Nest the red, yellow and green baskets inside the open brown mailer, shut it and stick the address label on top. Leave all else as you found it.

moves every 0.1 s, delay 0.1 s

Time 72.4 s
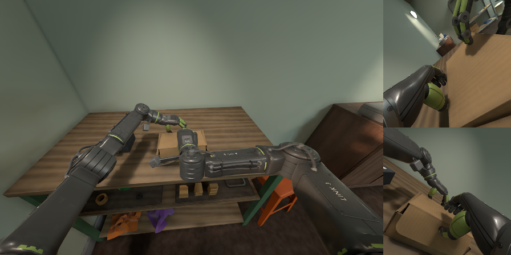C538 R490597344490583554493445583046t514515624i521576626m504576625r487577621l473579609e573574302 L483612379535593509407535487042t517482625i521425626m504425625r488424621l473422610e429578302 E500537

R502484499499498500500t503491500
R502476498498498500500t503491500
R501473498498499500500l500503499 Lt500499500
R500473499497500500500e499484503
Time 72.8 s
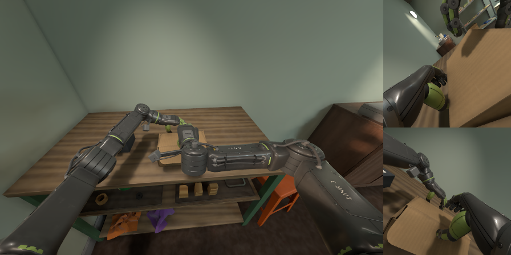C538 R490590343489585552491447584065t517506625i521586626m504587625r487586622l473587610e574571302 L483612378534594508407535487042t518482625i522425626m504425625r488424621l473422610e429578302 E500537

R500474501497500500500t499500500e499482503 Lt499499500i499500500
R500475503497500500500t498502500 Lt499500500
R500475504497500500500 Lt498500500
R500474506498500499500
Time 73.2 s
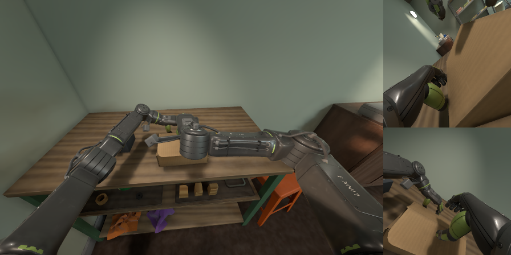C538 R490578345489587547491452587065t515506625i521586626m504587625r487587621l472589609e573562304 L483613378534594509407535487041t517481625i521425626m504425625r488424621l473422610e429578302 E500537

R500475507498500499500
R500482506
R500491502
hold
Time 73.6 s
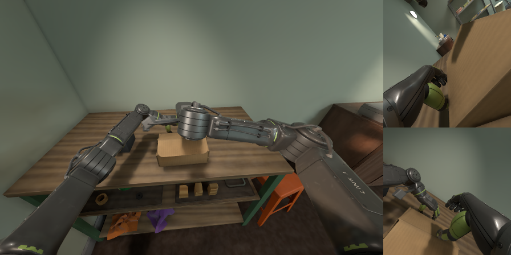C538 R490571347490588546491454588065t515507625i521586626m504587625r487587621l472589609e572558304 L483613378534594509407535487041t516481625i521425626m504425625r488424621l473422610e429578302 E500537

hold
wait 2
R502503486507500501500t500511500i500489500m500488500r500488500l500487500
R504506472515499503500e507509497
R505508466517499503500t500510500i500489500m500488500r500488500l500489500e508509498
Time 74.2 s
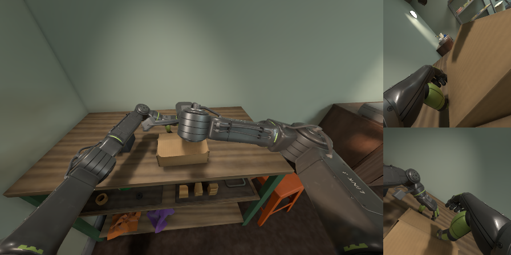C538 R490571345490586549491450586061t515509625i521584626m504585626r487585622l473587609e572559304 L483613378534594509407535487041t516481625i521425626m504425625r488424621l473422610e429578301 E500537

R505509467517499503500t500503500i500494500
R504512469517499503500t500503500m500497500
R503512472517500503500t500503500l500499500 L500497499
R502516475516500502500t500504499i500498499m500498499
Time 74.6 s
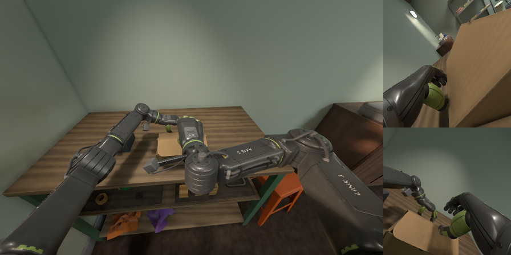C538 R492574332485570570493428569040t515518625i521573626m504573626r487573622l473576609e574564303 L483612378534594509407535487041t516481625i521425626m504425625r488424621l473422610e428578302 E500537

R502518479516500502500t500502500i499500500m500500499
R503520483517500502500e496529494
R503523485517500502500i500501500m500501500e499535491
R503525487517500502500e499536488
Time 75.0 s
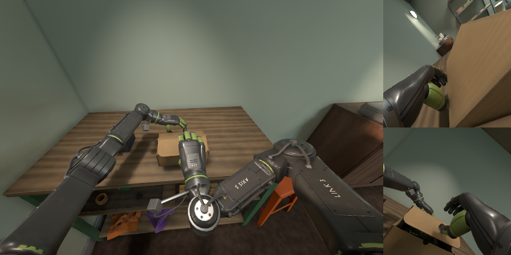C538 R493582324482549585495413549036t515521625i521572626m504572625r487573622l473575609e571574302 L483612378534594509407535487041t516481625i521425626m504425625r488424621l473422610e429578302 E500537

R502524488516500501500e500533488
R501515492510500501500e501520492
R500504497
R500499500501500500500
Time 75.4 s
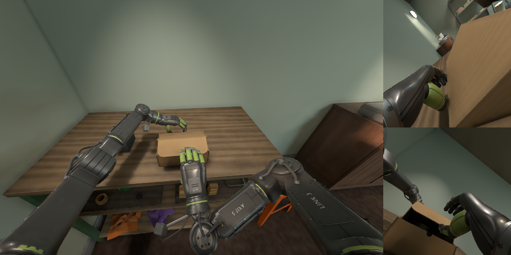C538 R493591319482530594497405530037t515521625i521572625m504573625r487573622l473575609e571587298 L483612378534594509407535487041t516481625i521425626m504425625r488424621l473422610e428578302 E500537

hold
R500500501t500506499i500496500m500496500r500495500l500495500
R499506512501499500500e509508494
R498513522502498500500i500496500m500496500r500495500l500495500e515516488
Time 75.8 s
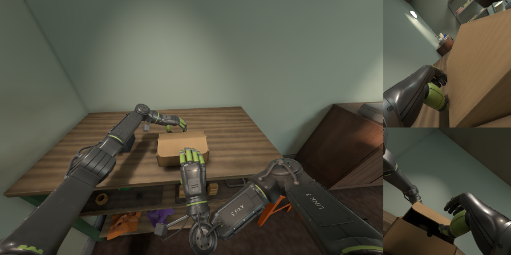C538 R493592320482529594497404529035t515522625i521572625m504572625r487572622l473574609e571587298 L483612378534594509407535487041t516481625i521425626m504425625r488424621l473422610e429578302 E500537

R498510522502499500500t500503500i500496500m500496500r500495500l500495500e512515489
R498501516502499501500i500496500m500496500r500495500l500495500
R498489510503500501500t500502500i500496500m500496500r500495500l500495500
R499479506505500501500t500503500i500496500m500496500r500495500l500495500
